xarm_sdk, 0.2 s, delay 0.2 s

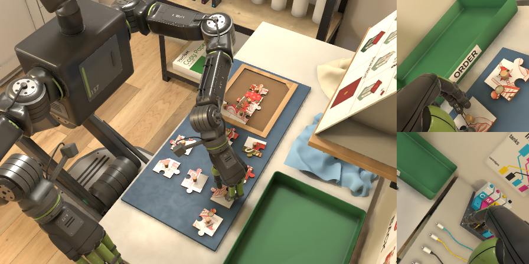R 441 -449 226, 0 0 -100, 100 0 0, 96, tips 15 -12 123, 21 106 124, 4 106 125, -13 107 122, -28 104 102. L 560 -92 40, 0 0 -100, -94 33 0, 26, tips 15 -26 124, 24 -67 125, 6 -68 125, -10 -41 66, -21 -39 60. Base. Camera 792 -642 1010, -32 55 -77, 86 50 0
right.set_servo_cartesian([441.2, -449.2, 226.5, -179.9, -0.1, 90.0])
right.set_gripper_position(850)
right.move_thumb(15.0, -11.9, 123.1)
right.move_index(21.1, 105.6, 124.2)
right.move_middle(4.0, 106.2, 125.3)
right.move_ring(-12.5, 106.7, 121.6)
right.move_little(-28.1, 104.4, 102.2)
left.set_servo_cartesian([559.8, -91.9, 40.0, 179.8, -0.2, -109.4])
left.set_gripper_position(233)
left.move_thumb(15.0, -26.2, 124.1)
left.move_index(23.8, -67.5, 125.1)
left.move_middle(6.4, -67.6, 125.3)
left.move_ring(-10.2, -40.7, 65.8)
left.move_little(-21.2, -38.8, 59.5)
base.move(0.0, 0.0, 0.0)

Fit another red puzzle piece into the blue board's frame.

right.set_servo_cartesian([441.2, -449.3, 226.4, -179.9, -0.1, 90.0])
left.set_servo_cartesian([560.3, -91.8, 34.0, 179.9, -0.2, -109.4])
left.set_gripper_position(112)
left.move_thumb(15.1, -32.7, 124.1)
left.move_index(23.8, -60.3, 125.1)
left.move_middle(6.4, -58.6, 125.3)
left.move_ring(-10.2, -40.8, 65.9)
left.move_little(-21.5, -38.6, 59.4)
base.move(0.0, -0.1, 0.0)
